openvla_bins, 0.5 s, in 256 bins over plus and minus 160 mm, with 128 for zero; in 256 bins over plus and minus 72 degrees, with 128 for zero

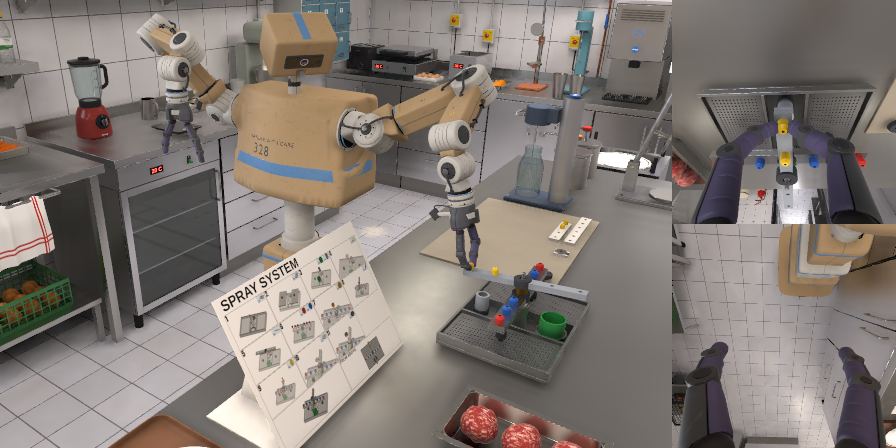R -436 -202 1664, -1 92 40, 83 23 -51, 126, tips 0 -74 146, 0 74 147. L 321 94 1396, 19 95 24, 58 -30 76, 8, tips 0 12 145, 0 -13 145. Base. Camera 774, 1 -92 -40

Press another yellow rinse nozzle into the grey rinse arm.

129 128 127 128 128 128 255 128 128 128 128 128 128 129 116 123 134 125 136 0 128 128 128 128 128 128 128 128 128
